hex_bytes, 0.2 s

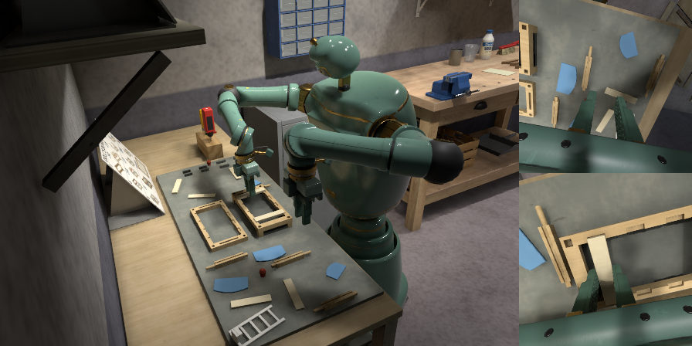R -77 701 1138, 6 100 -4, 41 -7 -91, 21. L 73 564 782, 0 100 0, 41 0 -91, 27. Base. Camera 763, -3 48 87, 100 7 0

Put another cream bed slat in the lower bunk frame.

8067FC81F8BD7837FEFFF800800800800800800C19800800800
